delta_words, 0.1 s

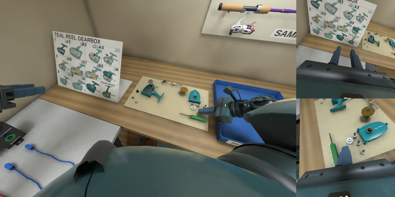R 255 443 307, -64 67 37, 50 0 87, 0. L -340 232 242, 22 57 79, 96 0 -27, 30. Base. Head -20 49. Camera 474, 0 75 66, 100 0 0

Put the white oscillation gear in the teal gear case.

R up 12 ccw 1 tipright 1 open 15 B500500500
